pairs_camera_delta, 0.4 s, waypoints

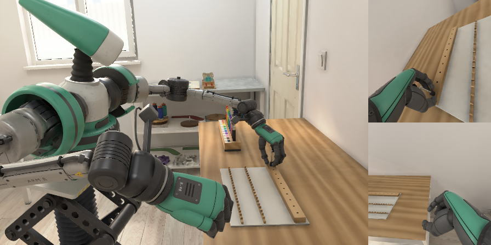R 45 158 566, 20 60 78, 96 3 -27, 13, tips 15 27 124, 15 67 126, 6 44 74, -10 41 66, -21 39 60. L 317 143 1186, 10 96 25, -68 -12 72, 19, tips 15 -30 125, 24 -64 125, 6 -63 125, -10 -40 66, -21 -39 60. Base. Camera 522, -5 -96 -28

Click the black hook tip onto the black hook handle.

R: position x=+0 y=+0 z=+0 grip=+1 thumb thumb_x=+0 thumb_y=+0 thumb_z=+0 index index_x=-1 index_y=+0 index_z=+0 middle middle_x=+0 middle_y=+0 middle_z=+0 ring ring_x=+0 ring_y=+0 ring_z=+0 little little_x=+0 little_y=+0 little_z=+0 | L: position x=+0 y=+0 z=+0 grip=-10 thumb thumb_x=+0 thumb_y=-6 thumb_z=+0 index index_x=+0 index_y=+4 index_z=+0 middle middle_x=+0 middle_y=+4 middle_z=+0 ring ring_x=+0 ring_y=+0 ring_z=+0 little little_x=+0 little_y=+0 little_z=-1 | base forward=+0 left=+0 turn_left=+0.0
